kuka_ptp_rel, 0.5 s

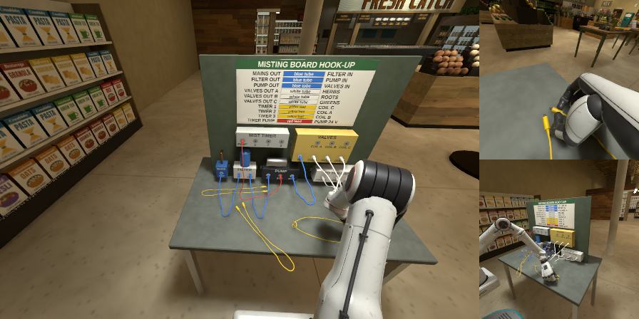R joints 26 43 104 -82 59 161, 517 -424 778, 29 -37 -88, -78 -63 0, 0, tips 25 51 154, 26 79 156, 9 63 90, -14 59 80, -31 59 72. Torso joints 502. Base. Camera 29 159 1584, 80 3 -59, 4 -100 0

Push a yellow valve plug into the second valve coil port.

PTP_REL {A1 -0.09, A2 -3.78, A3 1.35, A4 1.07, A5 0.71, A6 -3.43}
GRIP(0.6)
SET_thumb({thumb_x 2.4, thumb_y 18.7, thumb_z -9.4})
SET_index({index_x 3.8, index_y -17.3, index_z -10.8})
SET_middle({middle_x 0.0, middle_y 0.7, middle_z -0.4})
SET_ring({ring_x -0.3, ring_y 1.2, ring_z 0.7})
SET_little({little_x -0.1, little_y -0.5, little_z 0.7})
